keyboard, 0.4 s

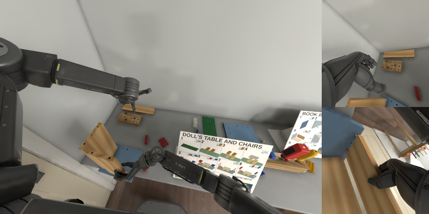R -198 594 164, -98 -1 20, -18 52 -83, 10, tips 21 36 104, 18 62 108, 3 54 107, -10 47 101, -23 70 92. L -154 435 415, 0 100 1, 55 0 -83, 57, tips 13 -4 105, 18 -74 105, 3 -75 105, -11 -75 102, -24 -76 91. Base. Camera 1531, 0 73 68, 100 0 0

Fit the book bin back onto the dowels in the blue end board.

R> f8 x10 L> x1
